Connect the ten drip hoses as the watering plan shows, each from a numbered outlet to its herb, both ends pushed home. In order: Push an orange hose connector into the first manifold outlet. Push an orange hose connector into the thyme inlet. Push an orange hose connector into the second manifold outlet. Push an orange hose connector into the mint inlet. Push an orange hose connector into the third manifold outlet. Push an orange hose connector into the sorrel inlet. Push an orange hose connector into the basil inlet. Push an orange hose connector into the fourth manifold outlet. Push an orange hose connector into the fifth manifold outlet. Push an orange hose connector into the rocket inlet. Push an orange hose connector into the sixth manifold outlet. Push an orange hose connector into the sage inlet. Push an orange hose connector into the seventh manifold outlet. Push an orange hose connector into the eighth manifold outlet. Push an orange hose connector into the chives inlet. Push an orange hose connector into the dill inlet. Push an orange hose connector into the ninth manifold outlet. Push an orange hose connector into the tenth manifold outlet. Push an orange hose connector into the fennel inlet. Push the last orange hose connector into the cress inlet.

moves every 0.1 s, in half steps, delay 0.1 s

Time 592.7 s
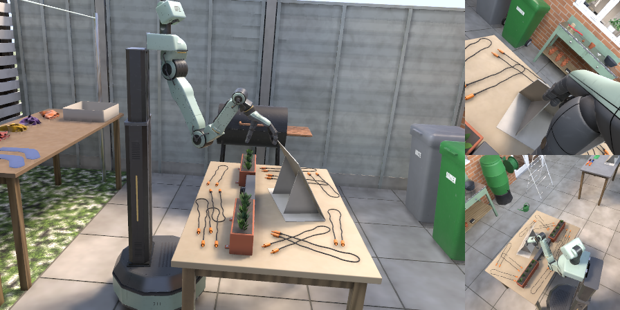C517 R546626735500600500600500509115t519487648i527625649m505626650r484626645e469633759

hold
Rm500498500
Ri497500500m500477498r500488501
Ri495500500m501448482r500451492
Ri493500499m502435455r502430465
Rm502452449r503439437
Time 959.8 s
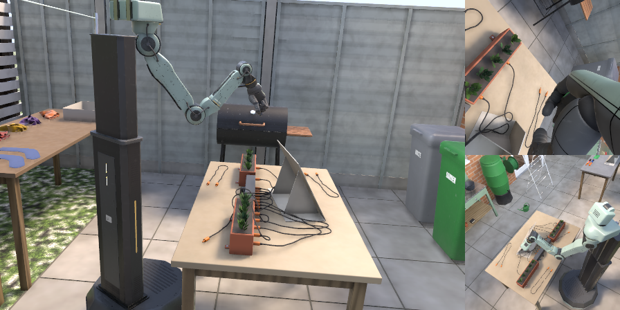C517 R548597754536582456533533588013t523534628i524579631m508553590r487548580e460596739

B529498444
B531498439
B532498437
B534497434
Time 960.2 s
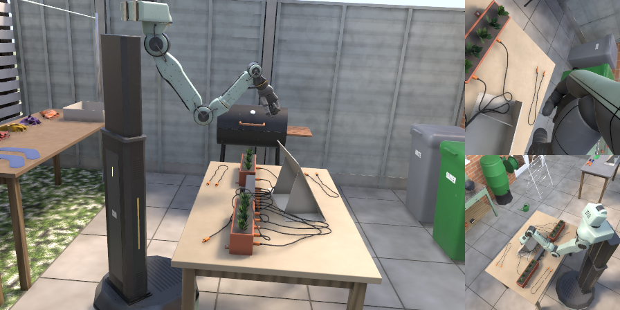C517 R561597737529582451547533582013t523534628i524579631m508553590r487548580e472596737

R500500497 B536497432
B537497432
B537497432
B536497432
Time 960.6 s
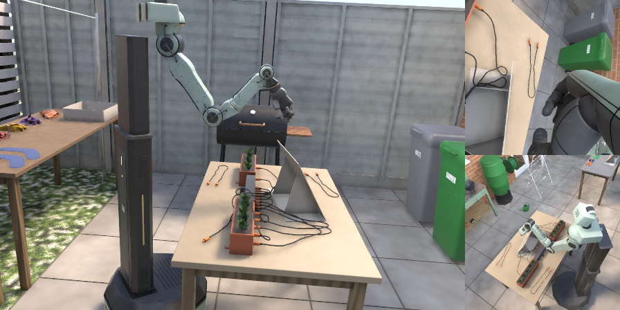C517 R573597713518582446563533571013t523534628i524579631m508553590r487548580e486596731

B536497433
B537497434
B536497436
B534497439
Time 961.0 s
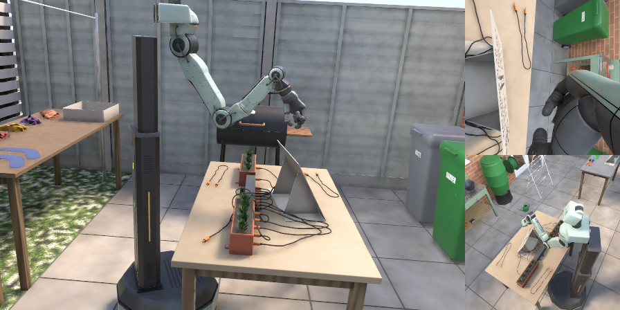C517 R581597686506582444576533556013t523534628i524579631m508553590r487548580e500596722

B532497442
B531497446
B529498450
R500500502 B526498455
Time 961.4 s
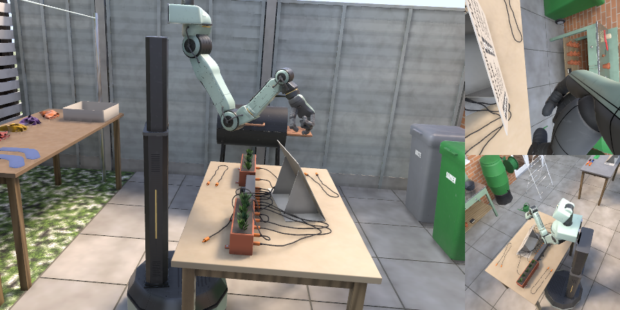C517 R583597661495582443585533541013t523534628i524579631m508553590r487548580e510596711

B523498458
B521498463
B518498469
B514499474
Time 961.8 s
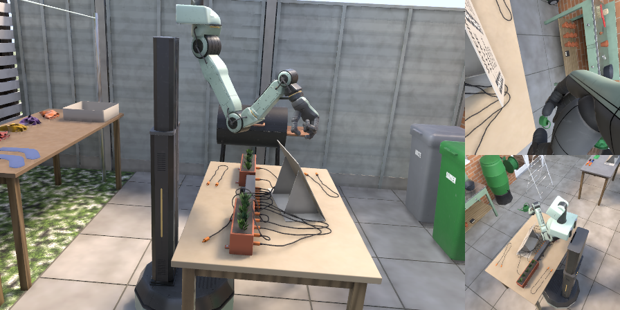C517 R582597643488582444590533529013t523534628i524579631m508553590r487548580e516596703

B511499480
R500498502 B508499485
R500498504 B504499491
hold
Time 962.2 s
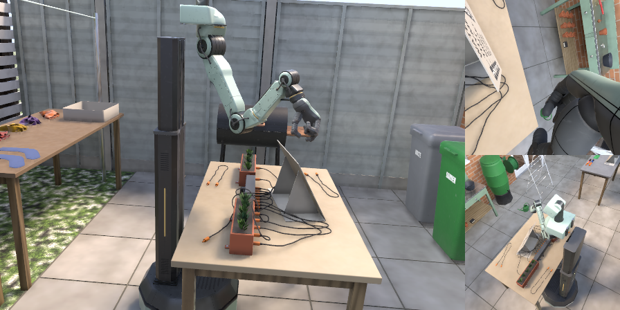C517 R581597635484582445592533523013t523534628i524579631m508553590r487548580e519596699

hold
hold
hold
hold
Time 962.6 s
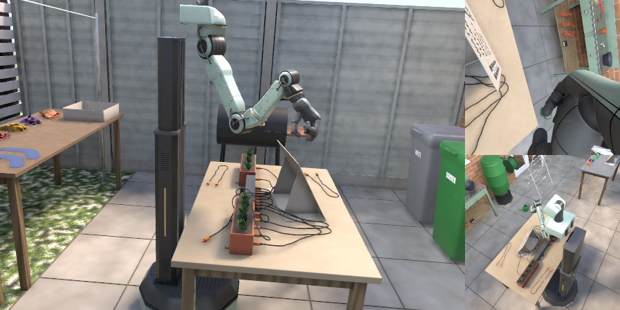C517 R580597635484582445592533523013t523534628i524579631m508553590r487548580e519596699

hold
R500500500
hold
hold
